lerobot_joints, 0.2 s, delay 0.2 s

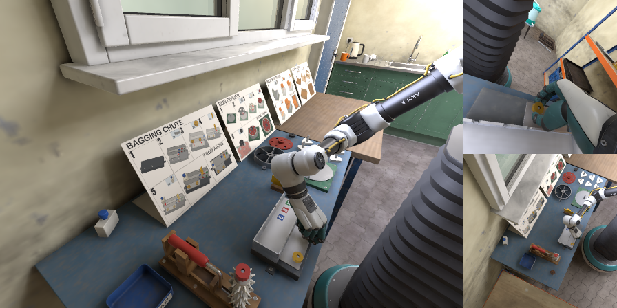R joints 2 37 94 74 -90 -82, 349 -335 49, 0 0 -100, 6 100 0, 20, tips 15 32 124, 24 66 125, 6 67 125, -10 40 65, -21 39 58. Torso joints 451. Base. Camera 798 -217 586, -59 -59 -55, -73 69 4
{"j1.pos": 1.7, "j2.pos": 37.2, "j3.pos": 93.8, "j4.pos": 74.0, "j5.pos": -90.3, "j6.pos": -82.4, "grip.pos": 20, "thumb_x.pos": 15.4, "thumb_y.pos": 31.8, "thumb_z.pos": 123.7, "index_x.pos": 23.6, "index_y.pos": 66.2, "index_z.pos": 125.3, "middle_x.pos": 6.0, "middle_y.pos": 66.7, "middle_z.pos": 124.8, "ring_x.pos": -9.6, "ring_y.pos": 40.5, "ring_z.pos": 64.6, "little_x.pos": -21.4, "little_y.pos": 39.0, "little_z.pos": 58.2, "t1.pos": 451.4, "forward.pos": 0.0, "left.pos": 0.0, "turn_left.pos": 0.0}

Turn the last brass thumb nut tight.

{"j1.pos": -16.9, "j2.pos": 42.3, "j3.pos": 109.5, "j4.pos": 60.0, "j5.pos": -55.9, "j6.pos": -34.5, "grip.pos": 4, "thumb_x.pos": 18.8, "thumb_y.pos": 63.7, "thumb_z.pos": 109.4, "index_x.pos": 21.7, "index_y.pos": 48.5, "index_z.pos": 118.9, "middle_x.pos": 5.6, "middle_y.pos": 49.8, "middle_z.pos": 117.8, "ring_x.pos": -9.6, "ring_y.pos": 40.5, "ring_z.pos": 61.6, "little_x.pos": -20.4, "little_y.pos": 40.0, "little_z.pos": 55.2, "t1.pos": 451.4, "forward.pos": 0.0, "left.pos": 0.1, "turn_left.pos": 0.0}
